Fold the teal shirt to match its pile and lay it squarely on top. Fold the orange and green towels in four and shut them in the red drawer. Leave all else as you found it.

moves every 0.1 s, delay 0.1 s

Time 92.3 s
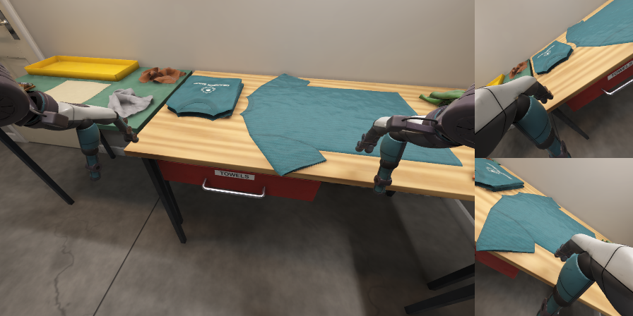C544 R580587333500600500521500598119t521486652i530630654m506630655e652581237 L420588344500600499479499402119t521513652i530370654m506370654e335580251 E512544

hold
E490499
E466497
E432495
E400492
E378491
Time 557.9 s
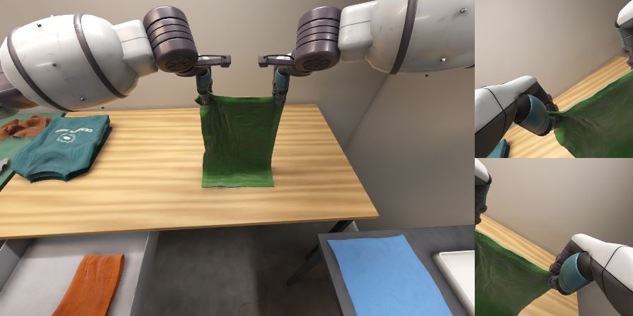C549 R532587388500599512500488599000t521546654i531564655m507560653e631504302 L475587388500599512500512401000t523451653i532436655m511437656e367549310 E500549

R500519522498500500500 L500520522498500499500
R500518522498500500500 L500519522498500499500
R500518522e489507512 L500518522
R500518522499500501500e490507511 L500518522499500500500
R500518522e490509511 L500518522
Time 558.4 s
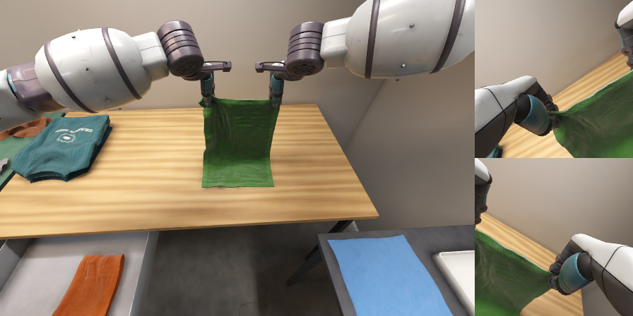C549 R532597399501600509500491600000t521546654i531564655m507560653e626509309 L475597400500600508499508400000t523451653i532436655m511437656e371554313 E500549

R501518522499500500500 L500517522499500500500
R501519522 L500519522e509505507
R500520521499500500500 L500520521499500500500e509506507
R500521521499500500500 L500520521e510508506
R500518521 L500518521e511507506
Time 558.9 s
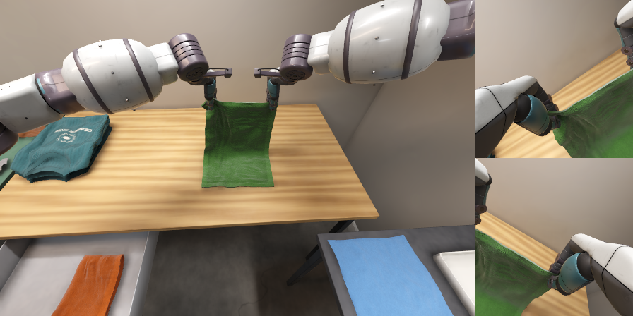C549 R532608411500600506500494600000t521546654i531564655m507560653e620514315 L475608411500600506499506400000t523451653i532436655m511437656e376557316 E500549

R500521518499500500500 L500521519499499500500
R501523516 L499523517
R500521516e490512509 L500521516
R500518512e491509507 L500519512
R500515508 L500515507
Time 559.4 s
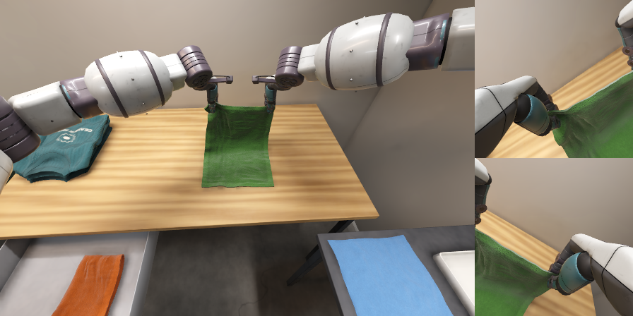C549 R532619420500600505500495600000t521546654i531564655m507560653e614521320 L475619420500600505500505400000t523451653i532436655m511437656e382562319 E500549

L500507503
R500503500
hold
hold
R500500500
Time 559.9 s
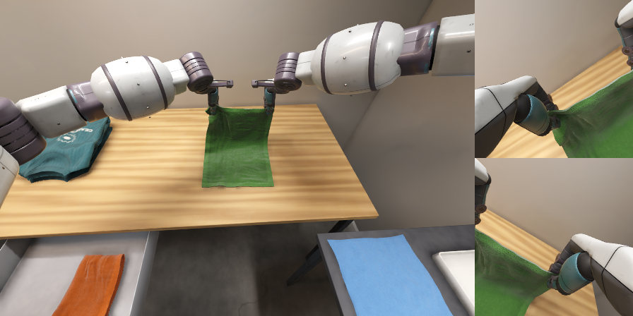C549 R532622422500600505500495600000t521546654i531564655m507560653e612523322 L475622422500600505500505400000t523451653i532436655m511437656e384564320 E500549

hold
hold
hold
hold
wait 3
R500500495502500500500 L500500495501500500500
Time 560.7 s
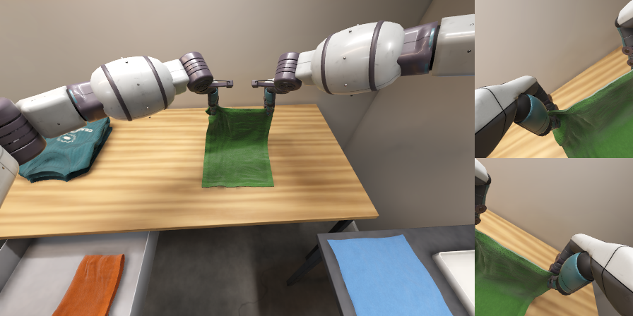C549 R532622422500600505500495600000t521546654i531564655m507560653e612523322 L475622422500600505500505400000t523451653i532436655m511437656e384564320 E500549

R500500488504499500500 L500499489504500500500
R500500480506499500500 L499499481506499500500
R500499475508499500500e518502489 L499499476508499500500
R500500474508499500500e518503489 L499500474508499499500
R500501475508499500500e517507489 L500501475508499499500e484505487
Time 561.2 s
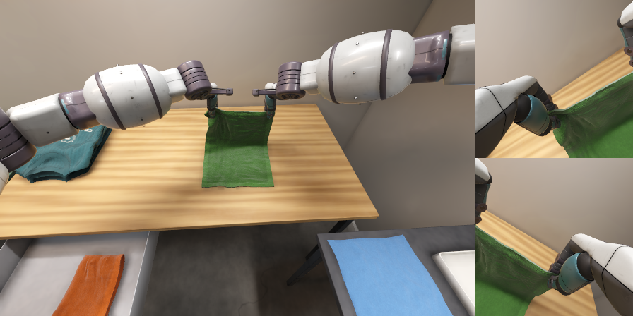C549 R532622415500599514499486599000t521546654i531564655m507560653e618524318 L475622415500599514500514401000t523451653i532436655m511437656e378566316 E500549

R500504476507500500500e516510490 L500503477507499500500
R500506477506500500500e513511492 L500506478506500501500
R500511477506500500500e511514494 L500512477506500500500
R500513478506500500500e510515494 L500513478506500500500
R499515478506500500500e508516495 L500514478506500500500
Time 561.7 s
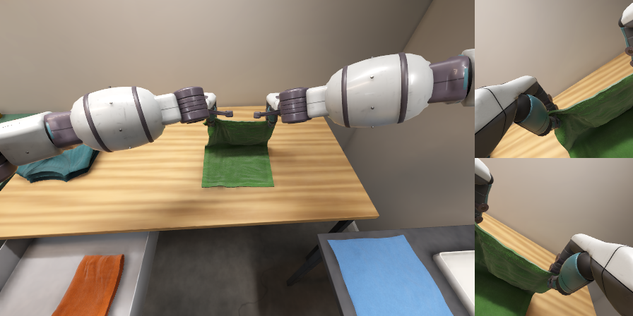C549 R532624402500596527499473596000t521546654i531564655m507560653e626529313 L474624403500596527501527404000t523451653i532436655m511437656e371570309 E500549

R500515479506500500500e507517495 L500514479506500500500
R500518478506500500500e507519496 L499518479506500500500
R500516480506500500500e506518496 L500516481506500500500
R500516481505500500500e505518497 L500516481505500500500
R500516481505500500500e504518497 L500516482505499500500
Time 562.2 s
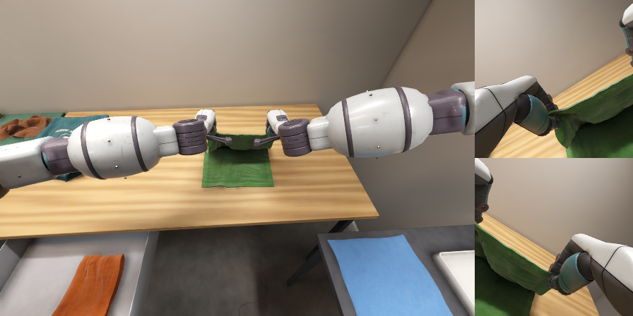C549 R532632391500593538499462593000t521546654i531564655m507560653e630539311 L474632392500593538501538407000t523451653i532436655m511437656e367577303 E500549

R500520481505500500500e502520498 L500518482505499501500
R500518482506500500500e501519498 L500517483506500501500
R500519482506500500500e500519498 L500519483506500500500
R499520482506500500500e500521498 L499520483506500500500
R499519484506500500500 L500519484506500500500
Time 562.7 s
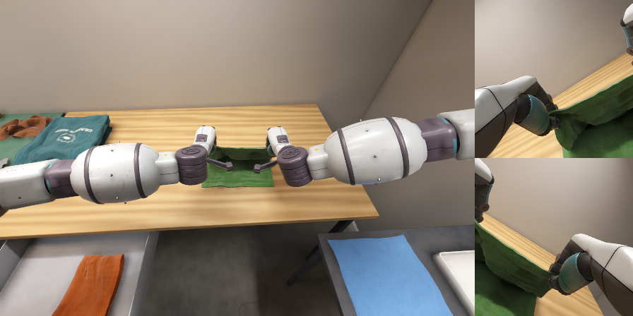C549 R532641382499588547499453588000t521546654i531564655m507560653e631549310 L474641383500588547501547412000t523451653i532436655m511437656e366585298 E500549

R500521484505500500500e502529494 L500520484506500500500
R500521484506500500500e505534490 L501520484506500500500
R501520484507500500500 L500520484506500500500
R501520484507500500500 L500520485507500500500
R500521485507500500500 L500520486507500500500
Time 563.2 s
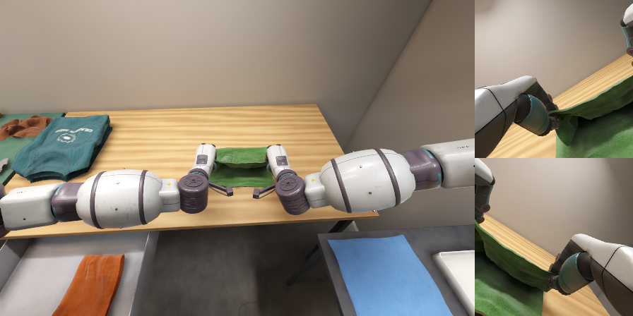C549 R531651374499582557499443582000t521546654i531564655m507560653e632564307 L474651375500583556501556417000t523451653i532436655m511437656e365593292 E500549

R499522486506500500500e495522499 L500521486506500500500e503515493
R500521487505500500500e494519499 L500521487506500500500e503513494
R500517490504500500500e497518496 L500517490505500500500
R500512493503500500500e500517493 L500512493503500500500
R501507495502500500500 L500506496
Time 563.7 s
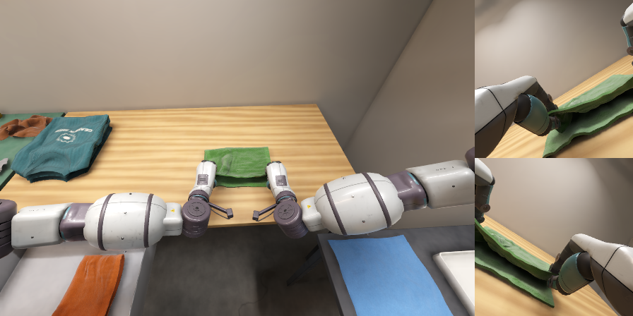C549 R532661367499576565499435576000t521546654i531564655m507560653e630575305 L475661368500576565501565424000t522451653i532436655m511437656e367601287 E500549

hold
hold
R499500501
hold
hold
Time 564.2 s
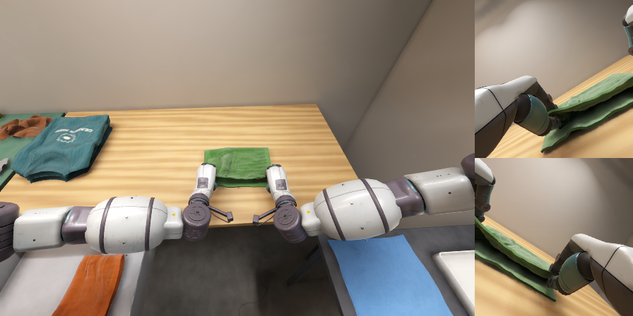C549 R532662366499575566499434575000t521546654i531564655m507560653e630578304 L474662367500576565501565424000t522451653i532436655m511437656e367602287 E500549

L500500501501500500500
hold
hold
hold
R500500498 L499500499
R500499496 L498500498
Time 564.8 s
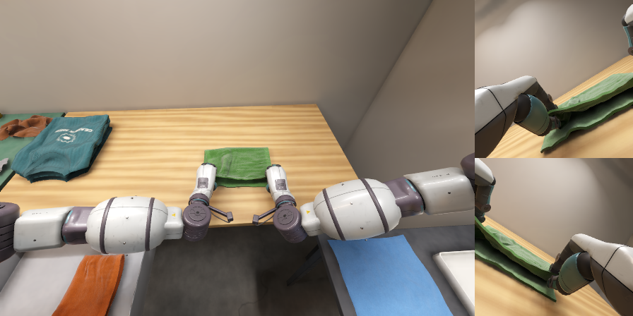C549 R531662366499575566499434575000t521546654i531564655m507560653e630578304 L474662367500575566501566425000t522451653i532436655m511437656e367602287 E500549

R501499494 L496500496
R501499493 L496499495500499501500
R500500493 L496499495
R500500495 L498499497
hold
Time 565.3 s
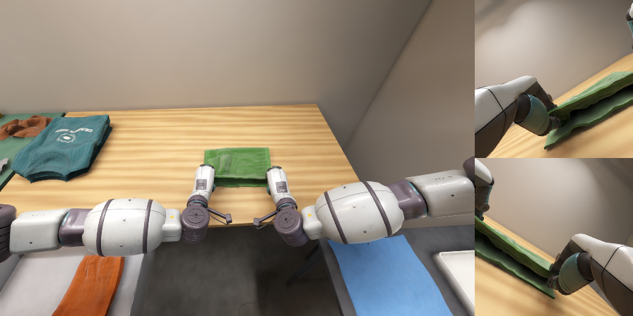C549 R532662363499575566499434575000t521546654i531564655m507560653e631579303 L473662365499575566501566425000t522451653i532436655m511437656e366602286 E500549

hold
hold
R500500499 L499500499t504463482i497524488
R500499499t503530487i498481491m500497497 Lt502473488i497516492m495509494
Rt501509496i499499498m499508500 L499499499t500494496i498498498m496498497
R501499499t500494499i499513500m499516501 Lt500508500i500488500m497487500
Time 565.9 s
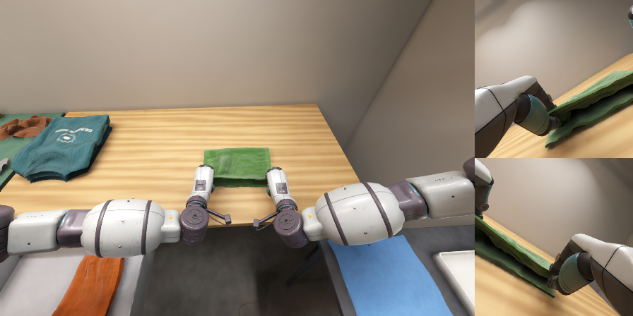C549 R532662362499575566499434575000t521546654i531565656m507561653e631579302 L472662365498575566501566425000t521451653i530436655m510437656e365602285 E500549

R501499499t500491500i498512499m499516502 L500499499t501511501i501487500m499485500
R500499499t501488501i498512499m500513502 L500498499t501513501i501489500m499486500
Rt500494501i499505500m500504501 Lt500507500i500495500m499495499
R500499499t500499500i500501500 Lt500501500i500499500
Ri501498500m500498500 L500500500i500502500m500502500
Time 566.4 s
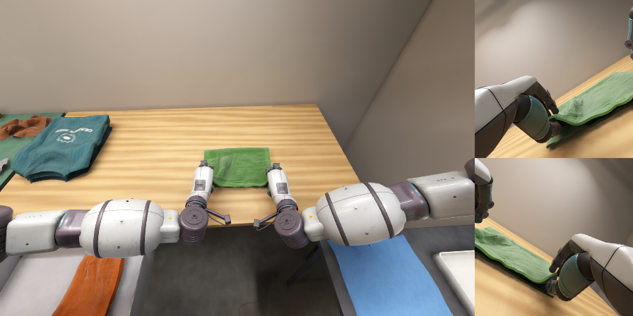C549 R532661362499575566499434575021t521538653i529579654m506579655e631579302 L472661364498575566501566425021t521463653i530421654m506421654e365601285 E500549

hold
Ri500499500
hold
R500500500499500501500e499497502 L499500499
R500499496 L498499495500501499500
R501498491499500500500 L497499491499501499500
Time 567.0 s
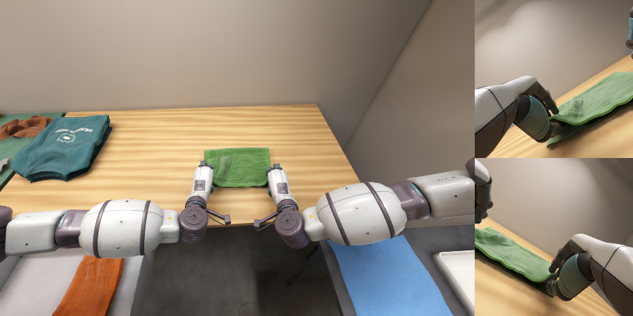C549 R532661361498576566499434576018t522539653i530577655m506577655e631578302 L472661364499575566501566425018t521461653i530423654m506423654e365601285 E500549

R503497485498501500500 L496497486498500500500
R505495484497500500500 L495495484497501500500e491493495
R507494486495497500500e517492486 L493493485496503500500e486486494
R508492491494494499500e523489479 L492491487494505500500
R510488495493492499500e526482477 L491488490493507501500
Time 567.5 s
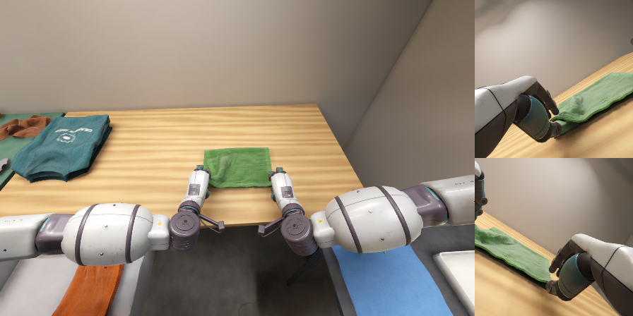C549 R534659354497579561497439579018t522539653i530577655m506577655e636577298 L469659356501579562499562421018t521461653i530423654m506423654e360598281 E500549

R511486495493491499500e526473479 L490487491493509501500
R513483496493490499500e526469478 L490484492493510501500
R513481498492491500500e527472472 L490481493493509500500
R511484499493492500500e523481472 L492485495493507500500
R509486500496494500500e517487478 L494487498495505500500
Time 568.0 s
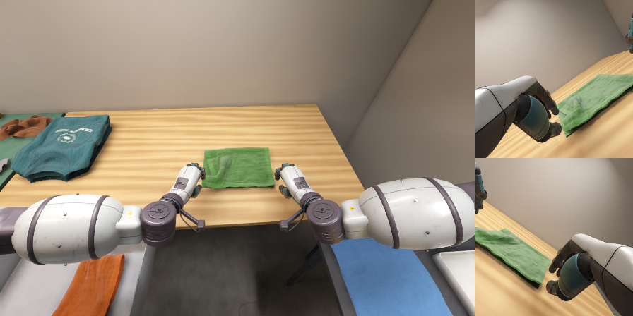C549 R540651352490587549483450585018t521539653i530577655m506577655e650564286 L464651352509586551485551415018t521461653i530423654m506423654e349584276 E500549

R505493500e509494488 L497494499497503500500
hold
hold
hold
R500499506499497499500t500498500i500502500m500502500 L501499500499503501500t500502500i500498500m500498500
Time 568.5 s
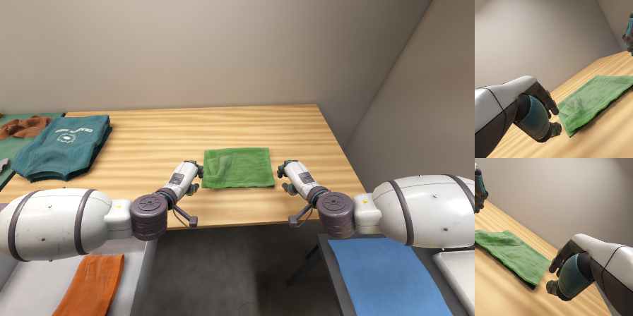C549 R542649352488588546480452585018t521539653i530577655m506577655e654561280 L463649351510588547482548414018t521461653i530423654m506423654e346578273 E500549

R499498513497493499500t500495500i500505500m500506500 L502499501498507501500t500506500i500494500m500494500
R497498522496489498500t500491500i500509500m500509500 L503499503497510502500t500509500i500491500m500491500
R496498527495486497500t500489500i500511500m500511500 L503499504496513502500t500511500i500489500m500489500
R494497529495484497500t500489500i500510500m500510500e495477513 L504499504496514502500t500510500i500490500m500490500
R493497528495484497500t500493500e492475518 L506498504496514502500
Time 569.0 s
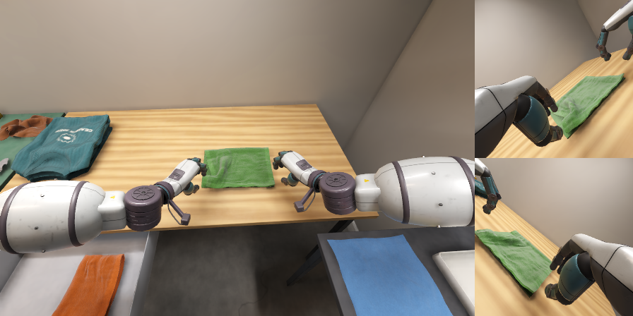C549 R540648361484591538463459583038t521529653i530587655m506588655e654556282 L465648352515590541467543416038t521471653i530413654m506412654e344574273 E500549

R492497527495484497500 L507499504495515502500
R492498526494484497500 L507499505495515502500
R490498525494484497500 L508498505495514502500e502478513
R489498524495485497500 L508499505495514503500
R489499523495485496500 L509499505495515503500
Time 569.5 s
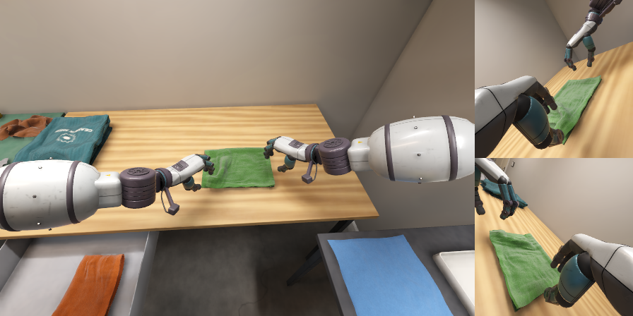C549 R535647374480595524437469571048t521524653i530592655m506592655e647542294 L469648354520594529444535425048t521476653i530408654m506407654e343565277 E500549

R489500522495485496500 L509500505495515502500
R487499521496485496500 L510499506496515503500
R486500519497485496500 L512500505497515504500
R485500518498485495500 L513500506497515505500
R484501518498486495500 L513501506497516505500
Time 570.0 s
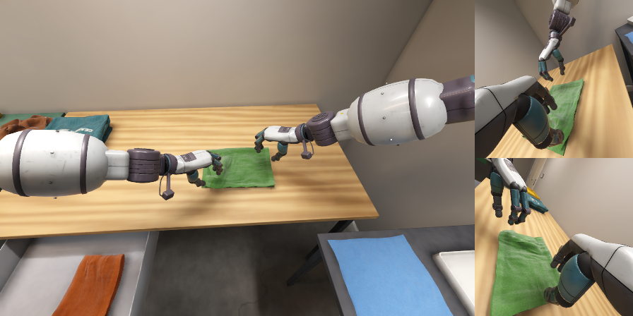C549 R528647385482598512418478552048t521524653i530592655m506592655e631529310 L475648356520596517423527442048t521476653i530408654m506407654e349551289 E500549

R481501517498486495500 L514500507497516505500
R480503516498485495500 L514502507497516506500
R479503516499485495500 L515502507497516506500
R478504515499486496500 L516503507498515506500
R480504512499488496500e470506516 L515503507498513505500e548469529
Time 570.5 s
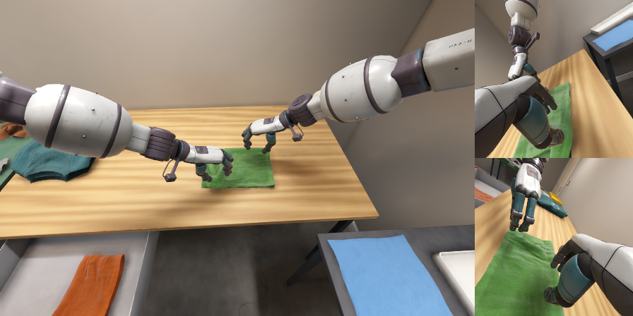C549 R518649393488599505405487528048t521524653i530592655m506592655e610523324 L482649359515599508407517467048t521476653i530408654m506407654e370525311 E500549

R483503509499490497500e477508512 L513503506498511504500e536482521
R484503507499491497500e480509511 L511503504498511504500e531489517
R481505508499489496500e476512512 L514504505498512504500e532492517
R478506511499487496500e472516513 L517505507498513505500e537494518
R475512510499489496500e471522512 L520511508498512506500e540499520
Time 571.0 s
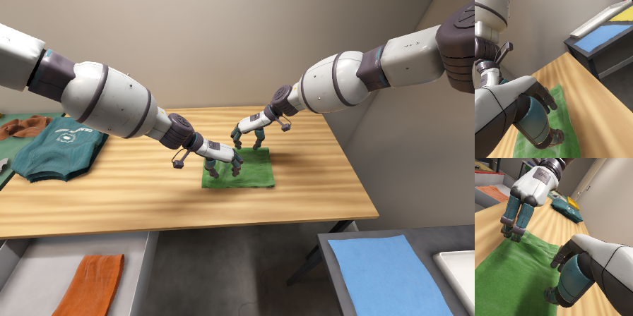C549 R508651398494600501400494508048t521524653i530592655m506592655e596527331 L489650362509600503401509488048t521476653i530408654m506407654e389515322 E500549

R475518508499493496500e474528511 L521518508498508506500
R478520506500496497500e480528508 L519520507499504505500
R483519504500499498500e486524504 L515518505
R490513501e493516502 L509513502501500502500
R495504500501500499500e498506501 L503504501501500501500
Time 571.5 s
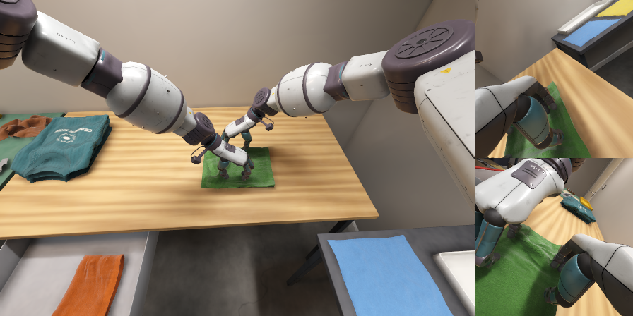C549 R497660401500600499400500498048t521524653i530592655m506592655e583541336 L497660365500600499400500498048t521476653i530408654m506407654e408518331 E500549

Re501500500 L500499500
hold
hold
hold
R501507502500501501500 L500508501
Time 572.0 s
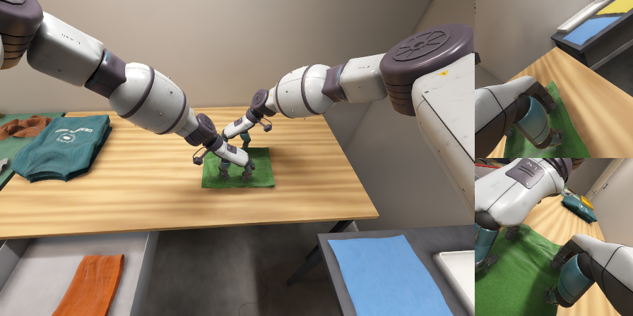C549 R497660401500600500400500498048t521524653i530592655m506592655e583542336 L498660365500600500400500498048t521476653i530408654m506407654e410518332 E500549

R501512502 L500514501
R501511501 L500512501
L500503501500500499500
hold
hold
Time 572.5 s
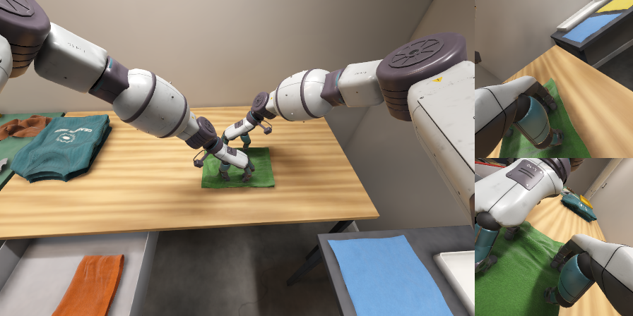C549 R497664402499600500400499499048t521524653i530592655m506592655e582545336 L498664366500600500400500498048t521476653i530408654m506407654e409522332 E500549

L500500500
R500500500
R500501500 L500501501
R500502500 L500502500
R500502500 L500503499
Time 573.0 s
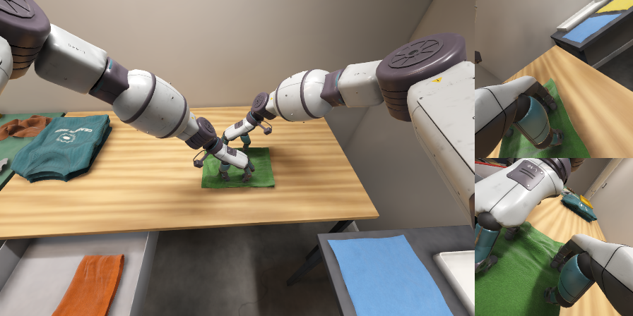C549 R497664402500600500400500499048t521524653i530592655m506592655e582545336 L498664366501600500400501498048t521476653i530408654m506407654e409522332 E500549

R500502500 L500503500
R500502500 L500503500
R500503500 L500503500
hold
R500502500
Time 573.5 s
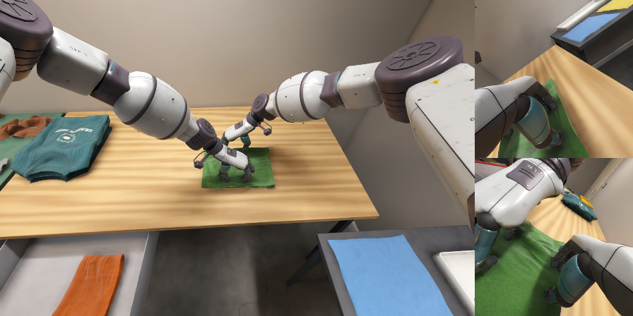C549 R497665402499600500400499499048t521524653i530592655m506592655e582546336 L498665366501600500400501498048t521476653i530408654m506408654e409523333 E500549

Ri500501500 L500502500m500500501
R500502500
Li500499501
hold
Li499499501
hold
R500502500m500501500
R500503500 Li500499500
L500503500t501500500
hold
Rt500500501
Lt501500500i500499500m500499500
Li501499499
hold
Rt500505499i500497500m500497500 Lt500496500i500505500m500504500
Rt500507499i500495500m500495500 Lt500495500i500504500m500505500
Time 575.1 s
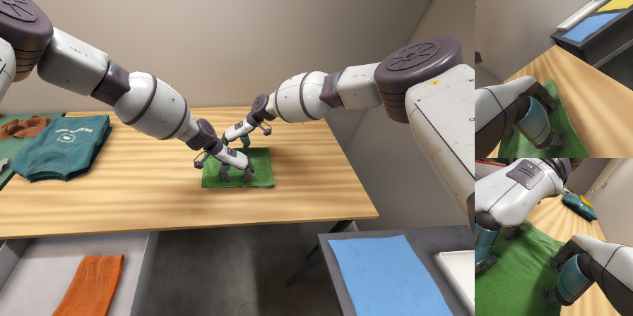C549 R497665402499600500400499499048t521524654i530592655m506592654e582546336 L498665366501600500400501498048t521477653i530408654m506408654e409524333 E500549

R500503500
Ri500495500m500495500 Lt500495500i500505500m500505500
Rt500504500i500495500m500496500 Lt500495500m500505500
Ri500495500m500496500 Lm500505500
R500504500t500504500i500495500m500496500 L499503500t500495500i500505500m500505500
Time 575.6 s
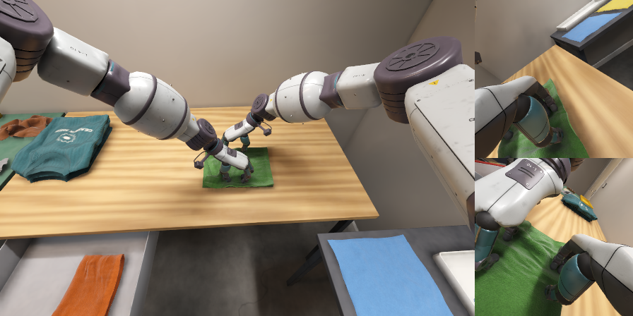C549 R497665402499600500400499499036t521529653i530586655m506586654e582546336 L498665366501600500400501498037t521472653i530414655m506414654e409524333 E500549

Rt500504500i500494500m500496500 Lt500495500i500505500m500505500
Rt500505500i500494500m500496500 Lt500495500i500505500m500505500
R501503500t500505500i500494500m500496500 Lt501494500i500505500m500505500
Rt500505500i500493500m500496501 Lt501494500i500505500m500505500
Rt500506500i500493500m500496501 Lt501494500i500506500m500505500
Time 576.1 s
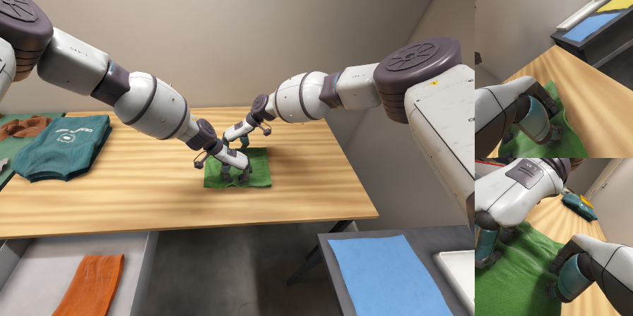C549 R497665402499600500400499499026t521534654i530579655m506581654e582546336 L498665366501600500400501498026t521467654i530420655m506421655e409524333 E500549

Ri500493499m500495500 Lt500494500i500506500m500505500
Rt500506499i500492499m500494499 Lt500493500i500506500m500506500
Rt500507499i500492499m500494499 Lt500493500i500507500m500506500
Rm500495500 Lt500492499i500507499m500506499
Ri500493499m500496500 Lt500497499i500508499m500507499
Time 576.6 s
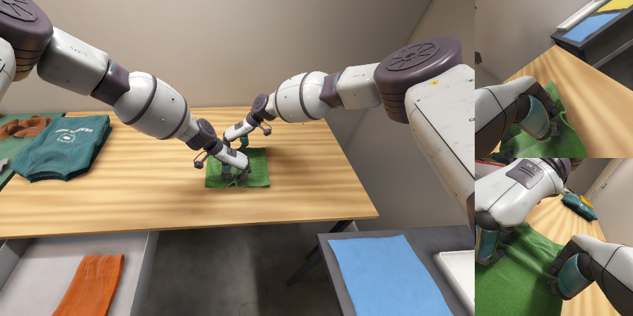C549 R497665402499600500400499499013t521539654i530571655m506573654e582546336 L498665366501600500400501498014t521461655i530427655m506427655e409523333 E500549

Rt500500499i500498499m500495500 Lt500493498i500504499m500503499
Rm500494500 Lt502479494i500512496m501506497
Lt504465487i499521491m501510494
Rt500501500m500494499 L499503501t506456481i499527487m501514493
R501504501t500501500m500494499 Lt507461483
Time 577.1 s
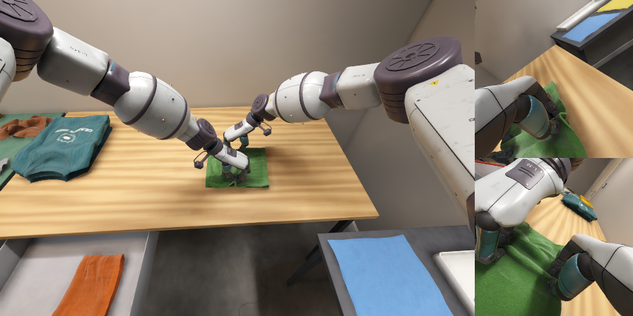C549 R497665402499600500400499499010t521538653i530569655m506568655e582546336 L498665366501600500400501498004t519456653i530432655m506430654e409524333 E500549

Rt500501500m500494499 Lt507462483
Rt500508498i500495498m500497498 L500503500
Rt502523493i499485494m501493496 L500504500
Rt504535487i499477490m501489494 Li501526488
R501503500t504537484i499477489m501488493
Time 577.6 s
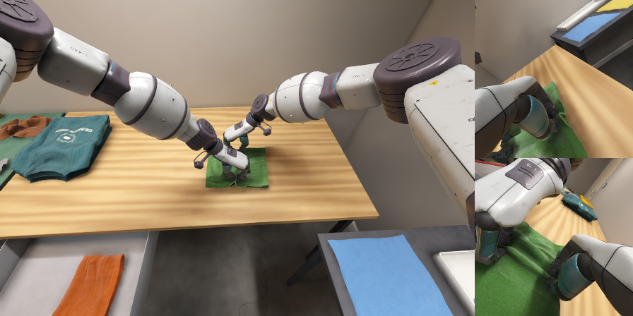C549 R497665402499600500400499498004t522541653i530567654m506564654e582547336 L498665366501600500400501498002t518454653i528432655m506431654e409524333 E500549

Rt504535485 Lm501514494
R501504500t504535484i499477489m501487493 Lt508462483
Rt504535485
Ri498476489 L499503500
Rt503536485m504489495
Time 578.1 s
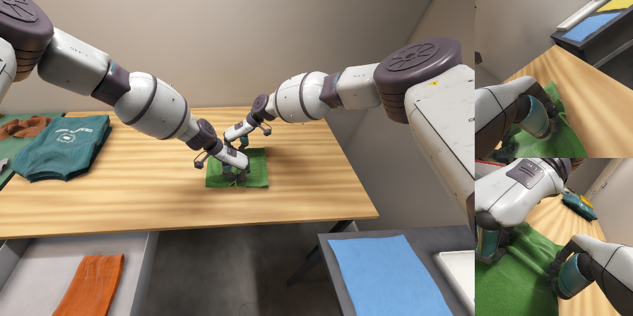C549 R497665402500600500400500499000t523544652i532565654m503561653e582547336 L498665366501600500400501498002t518454653i529432655m505431655e409524333 E500549

Rt503536484i497475489
R500504500t503537484m503488494
hold
Ri498475488
hold
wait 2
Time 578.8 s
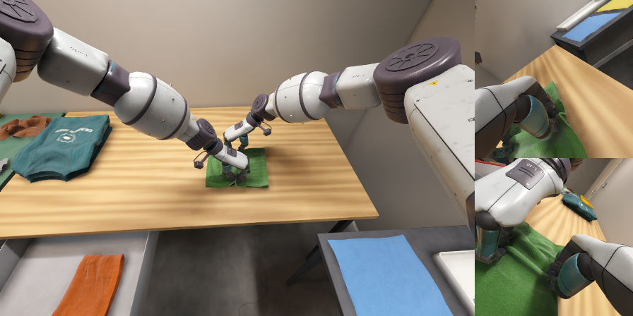C549 R497665402499600500400499499000t525543653i531565655m510562654e582547336 L498665366501600500400501498002t518454653i529432655m505431655e409524333 E500549

hold
R501500499 L499501500
R501497499 L499497500
R500492499 L500492500
R500488500 L500488499499500501500
R500485500 L500485499e500487497
